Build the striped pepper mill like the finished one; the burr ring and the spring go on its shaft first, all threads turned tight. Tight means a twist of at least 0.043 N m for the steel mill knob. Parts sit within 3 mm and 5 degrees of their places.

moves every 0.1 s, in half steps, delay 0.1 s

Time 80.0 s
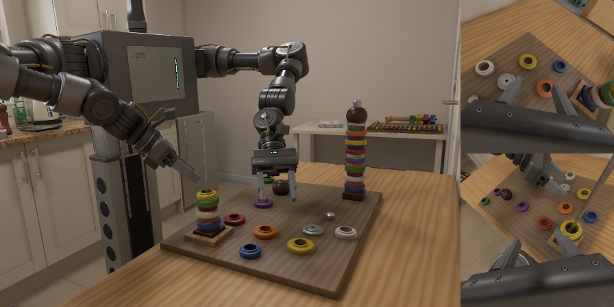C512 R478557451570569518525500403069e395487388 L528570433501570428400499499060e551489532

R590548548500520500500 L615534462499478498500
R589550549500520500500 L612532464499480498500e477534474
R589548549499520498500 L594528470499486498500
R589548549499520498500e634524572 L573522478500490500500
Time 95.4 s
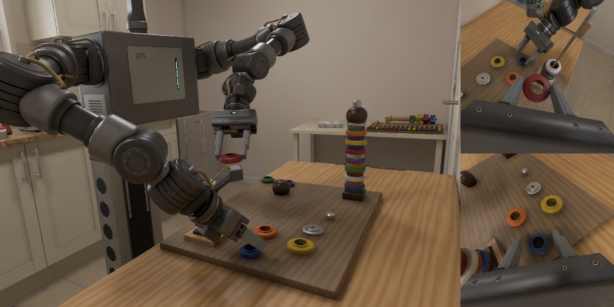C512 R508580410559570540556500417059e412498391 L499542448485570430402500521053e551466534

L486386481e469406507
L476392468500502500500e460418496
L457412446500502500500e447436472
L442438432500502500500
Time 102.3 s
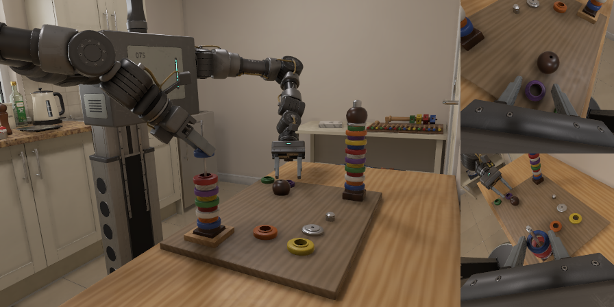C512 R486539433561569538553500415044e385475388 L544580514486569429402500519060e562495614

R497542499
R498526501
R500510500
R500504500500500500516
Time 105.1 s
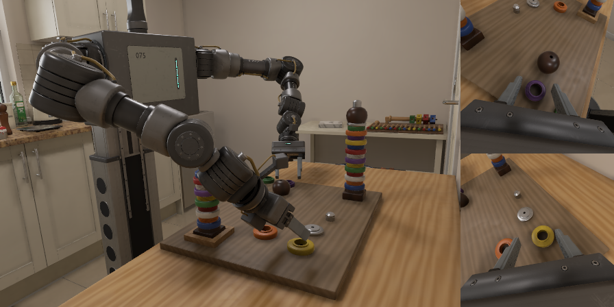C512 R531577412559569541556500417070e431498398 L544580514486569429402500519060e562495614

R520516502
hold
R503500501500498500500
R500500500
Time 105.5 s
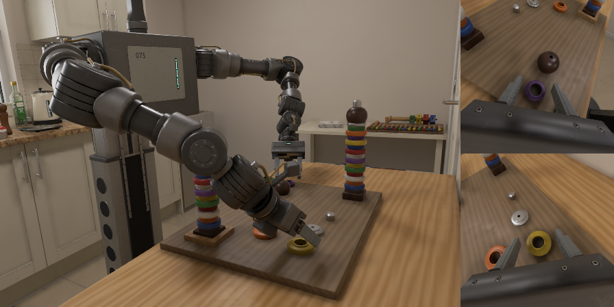C512 R535580413560569540556500417070e437502402 L544580514486569429402500519060e562495614

hold
hold
R498510501
R499522503
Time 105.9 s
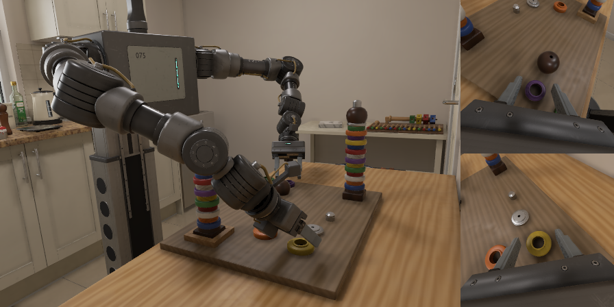C512 R535580413559570541557500418070e438502402 L544580514486569429402500519060e562495614

R499526503
R501520502500498500500
R501510502
R501506502500500500460
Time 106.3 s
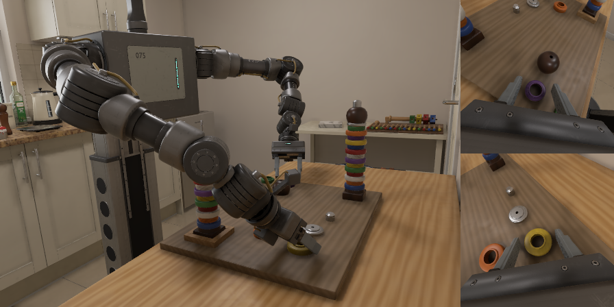C512 R535585413559569541557500418070e439504403 L544580514486569429402500519060e562495614

R500502500500502500460
R500500500500502500460
R500500500500502500460
R498500501500500500460
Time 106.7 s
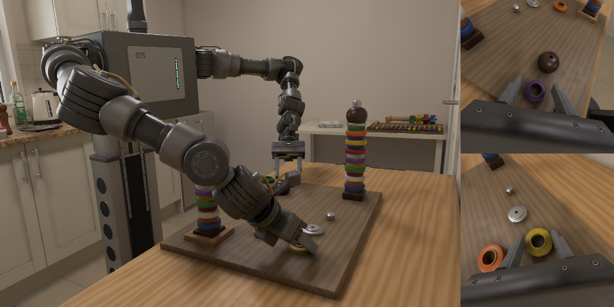C512 R535585413559569541556500417054e439505403 L544580514486569429402500519060e562495614

R498500501500500500490
R498494501500500500490
R498468501500500500490
R494436501
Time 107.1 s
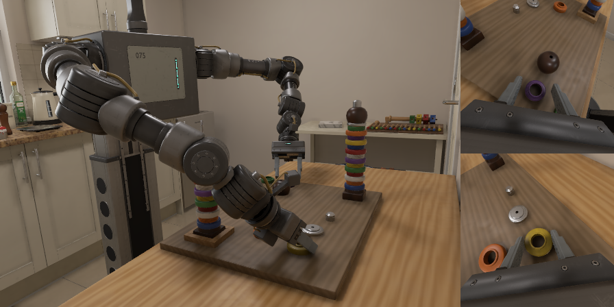C512 R535584413559570541556500417054e438505403 L544580514486569429402500519060e562495614

R483406506500502500500
R470394512
R458390516e439424465
R453392519500500500500e441422469
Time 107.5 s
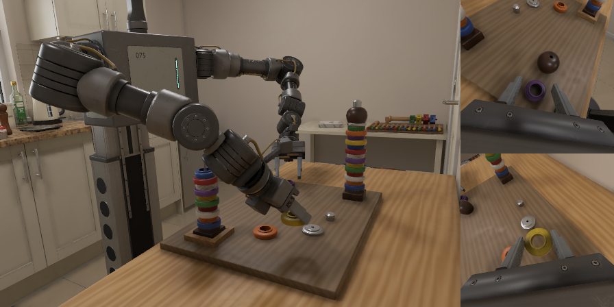C512 R531567415560570540555500417054e432494397 L544580514486569429402500519060e562495614

R450396522
R448396523
R447396521500502500500
R447396521
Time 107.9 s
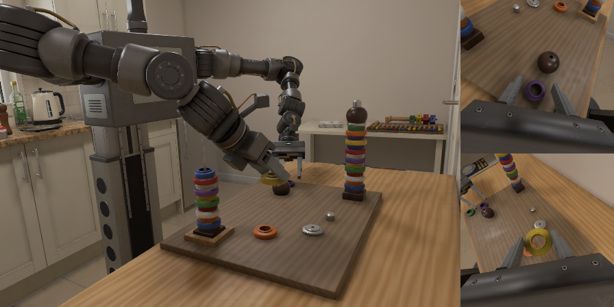C512 R521546419560570539555500416054e419480392 L544580514486569429402500519060e562495614

R447398521
R445398522501500502500
R439404526
R427416531501502502500
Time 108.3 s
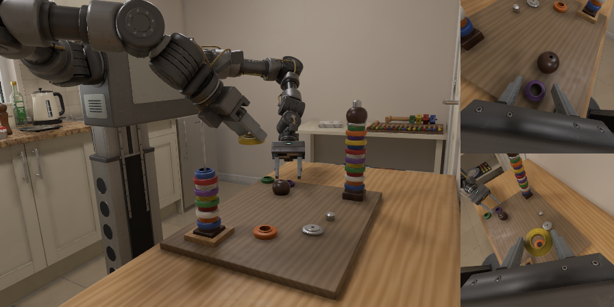C512 R510526423561570538553499415054e407470390 L544580514486569429402500519060e562495614

R412438536e417470499
R404458538e410484499
R411482534e421496502
R426496529e436504502
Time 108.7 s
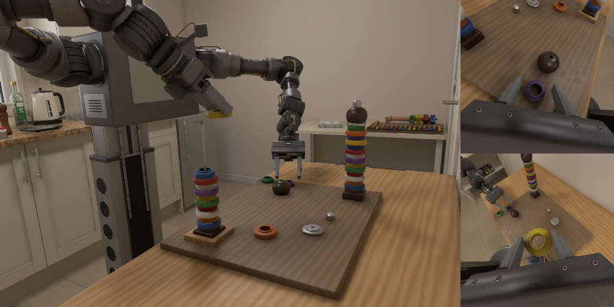C512 R493514430561570537552499415054e391463390 L544580514486569429402500519060e562495614

R457504517e461504501
hold
hold
R503500501
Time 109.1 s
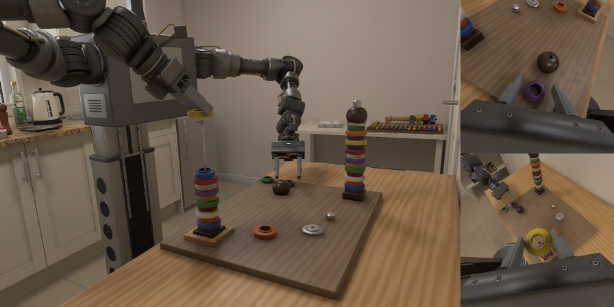C512 R485515433561570538553500415054e382464390 L544580514486569429402500519060e562495614

hold
R500518500 L500506500
R500556500 L501516502500498500500
R500594500 L501524502
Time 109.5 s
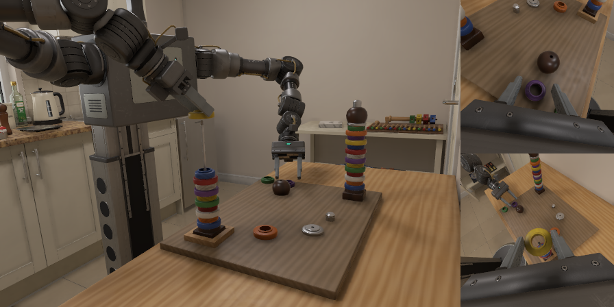C512 R486517433561570538553500415054e383464390 L544581514486569429402500519060e562495614

R500614500 L501524502500498500500
R499610498e509554492 L501516502
R497594499e509542495 L499508503
R498568501 L500502500500500500460
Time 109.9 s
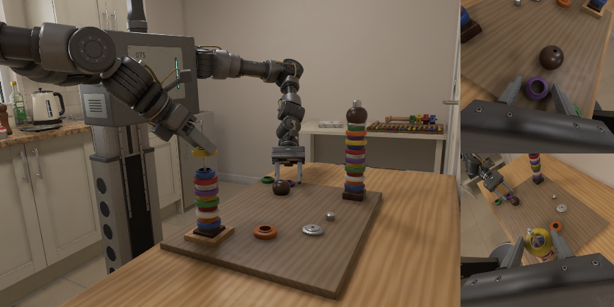C512 R486538433561570538553500415054e385475389 L544585514487569429402500518060e562498613

R499544503 L498502501500502500460
R500520500 L500500500500502500460
R499508498500502500500 L500500500500502500460
R499504498500502500516 L500500500500500500490
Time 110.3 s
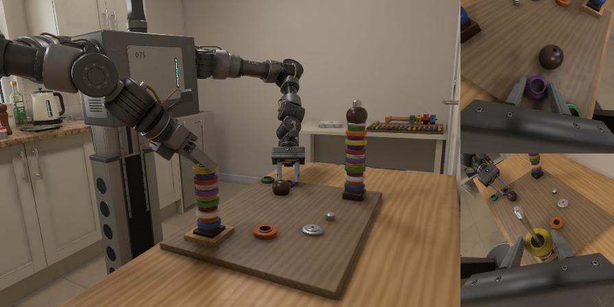C512 R486545433561569538553500415054e386479388 L544585514486569429402500519044e562498613

L500500500500500500490
R500504500 L502500499500500500490
hold
L500484500
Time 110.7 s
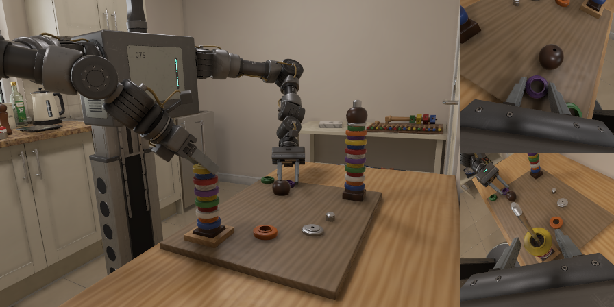C512 R486546433561570538552500415070e386480388 L544585514486569429402500519044e562498613

L500456500
L497424495
L490406487
L483406480e506444501
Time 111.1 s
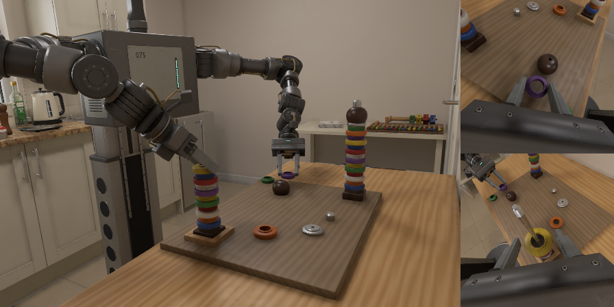C512 R486546433561570537552500415070e386480388 L544575514486569429402500519044e562494615

L481422474e508454486
L483450476
L491476485
hold
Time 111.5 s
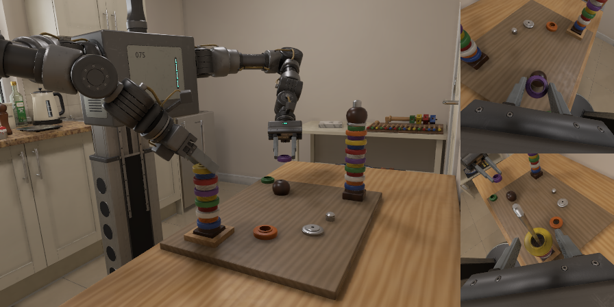C512 R486546433561570538552500415070e386480388 L540562509486570429402500519044e563486614

hold
hold
R474492481 L485484479500502500500
R451486459500498500500 L467468454
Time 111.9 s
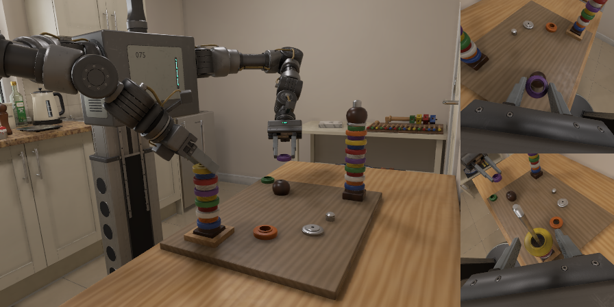C512 R486546433561570538552500415070e386480388 L540561509486569429402500519044e563485613

R450492427500494500500 L448450431
R474508408500490500500 L442444421
R513526400500488500500 L440440415e514452390
R549540411500486500500e563504492 L444442417500502500500e507444385
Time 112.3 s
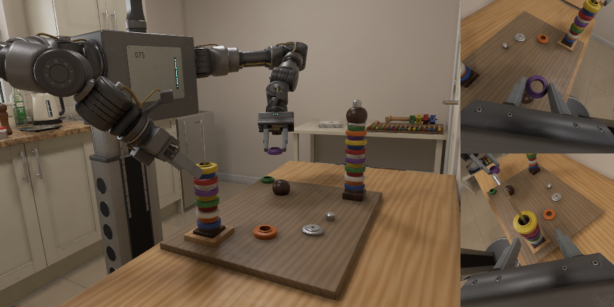C512 R478545419560570540556500417070e376479389 L530552496486570430402500520044e566481600

R573554436500486500500 L442442418e497440382
R583562463500486500500 L442440418500502500500
R583572505500486500500 L440440417
R580572538498486501500 L440440417
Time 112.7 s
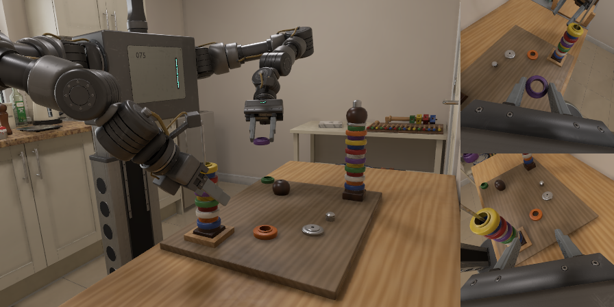C512 R492556407555569547564500423070e392482388 L519540479485570430402500521044e566470577

R577570563498486501500 L440440417
R573566572499488498500 L440440417500502500500e455434401
R569564577499488498500 L441440419
R563562576499488498500 L440440417
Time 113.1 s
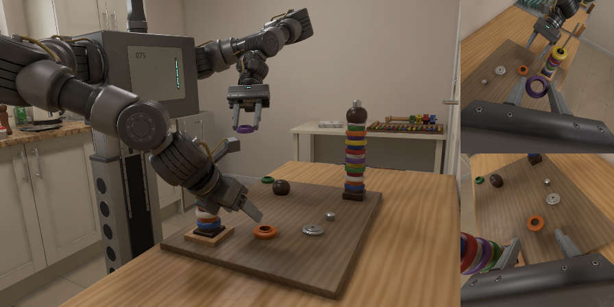C512 R507570419550569551571500430070e412490390 L507529463484570430402500522044e559458556

R555552562500490500500 L440442417
R541542548500494500500 L439446416
R525524529 L436454412498502501500e433464419
R511510514 L435464411e433474422
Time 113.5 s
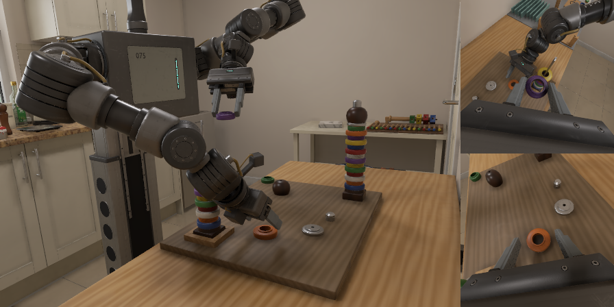C512 R517579431547569555576500435070e427498396 L495518446484570430402500522044e548448539

R502502503 L442482421499502498500
L451494436
L475500464
L493500488
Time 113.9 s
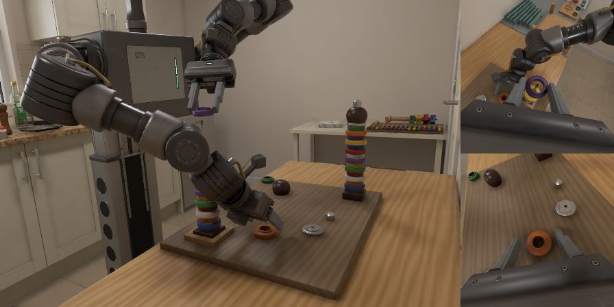C512 R518580431547569554575500434070e428499397 L484515431484570430403500523044e536445525

L501500502
hold
hold
hold
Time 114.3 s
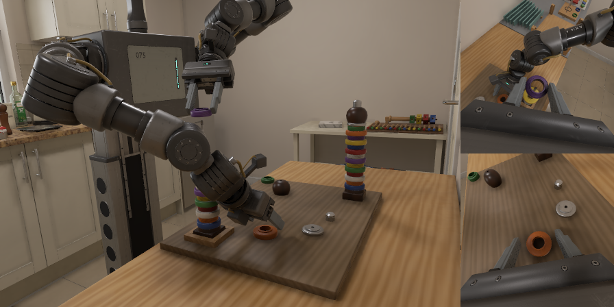C512 R518580432547569554575500434070e428499397 L484515431483569430403500523044e535446524

L502534499
L502568499
L501598502
L500604500
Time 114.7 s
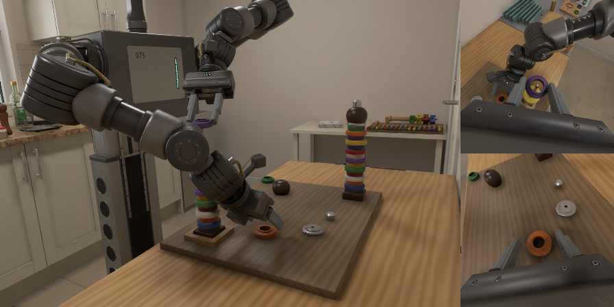C512 R518580431547569554575500434070e428499397 L484523431484570430403500523044e536450522

L498594501e507566481
L498574501
L501546502
L501528502
